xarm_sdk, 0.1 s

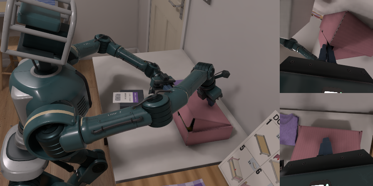R 672 -23 112, 39 12 -91, 31 -95 1, 0. L 534 76 99, 23 -97 -3, 95 23 -18, 5. Base. Camera 154 -796 830, 20 77 -61, 97 -22 3
right.set_servo_cartesian([672.3, -22.7, 111.5, 179.5, -24.3, 18.2])
right.set_gripper_position(0)
left.set_servo_cartesian([533.8, 76.0, 99.5, -100.0, 79.2, -176.5])
left.set_gripper_position(38)
base.move(0.0, 0.0, 0.0)

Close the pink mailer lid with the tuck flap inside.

right.set_servo_cartesian([671.4, -22.7, 107.8, 179.5, -23.9, 18.2])
left.set_servo_cartesian([535.4, 76.8, 97.3, -101.8, 80.7, -176.5])
left.set_gripper_position(0)
base.move(0.1, 0.1, 0.0)
